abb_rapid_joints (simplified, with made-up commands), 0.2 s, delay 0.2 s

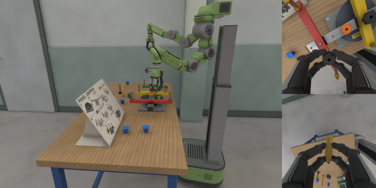R joints 26 49 55 9 121 147 -81, 603 -451 369, 0 0 -100, -100 7 0, 11, tips 19 -13 147, 18 13 147, -18 6 144, -18 -6 144. L joints 41 -18 68 69 105 165 133, 373 447 192, 0 -1 -100, -36 -93 1, 13, tips 18 15 145, 18 -14 146, -18 -14 145, -18 14 146. Torso joints 837. Base. Camera 171 1609 572, 25 -91 -33, -97 -25 -2
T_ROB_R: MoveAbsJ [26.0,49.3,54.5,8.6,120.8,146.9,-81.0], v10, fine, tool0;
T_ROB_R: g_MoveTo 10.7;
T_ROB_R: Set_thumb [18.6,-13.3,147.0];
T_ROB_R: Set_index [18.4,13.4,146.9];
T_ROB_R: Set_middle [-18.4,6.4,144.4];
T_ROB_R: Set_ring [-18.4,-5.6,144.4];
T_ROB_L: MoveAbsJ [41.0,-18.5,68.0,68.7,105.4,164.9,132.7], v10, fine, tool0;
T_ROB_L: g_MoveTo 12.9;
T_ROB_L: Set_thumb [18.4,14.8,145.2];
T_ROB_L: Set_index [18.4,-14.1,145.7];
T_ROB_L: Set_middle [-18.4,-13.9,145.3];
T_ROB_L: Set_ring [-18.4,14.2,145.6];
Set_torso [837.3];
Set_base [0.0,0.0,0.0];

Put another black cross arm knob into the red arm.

T_ROB_R: MoveAbsJ [25.9,49.3,54.5,8.6,120.8,146.8,-80.9], v10, fine, tool0;
T_ROB_R: g_MoveTo 0.0;
T_ROB_R: Set_thumb [18.6,-3.4,143.1];
T_ROB_R: Set_index [19.4,0.4,140.9];
T_ROB_R: Set_middle [-18.4,-0.4,141.5];
T_ROB_R: Set_ring [-18.4,1.2,141.5];
T_ROB_L: MoveAbsJ [40.9,-11.5,64.3,63.9,110.7,159.2,138.2], v150, fine, tool0;
T_ROB_L: g_MoveTo 0.0;
T_ROB_L: Set_thumb [17.4,-4.6,136.0];
T_ROB_L: Set_index [20.9,14.9,130.7];
T_ROB_L: Set_middle [-15.4,13.2,131.2];
T_ROB_L: Set_ring [-15.4,-14.8,130.6];
Set_base [-0.1,0.3,0.0];
